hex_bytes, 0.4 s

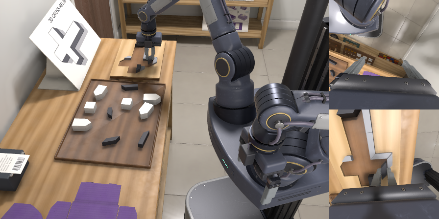R -79 871 1272, 0 100 0, 100 0 -8, 16. L 199 633 434, 0 100 0, 26 0 -97, 110. Base. Camera 930, -1 69 72, 100 1 0

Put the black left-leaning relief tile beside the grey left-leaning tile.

80480A8D0800800800EA8800800800800800800000800800800
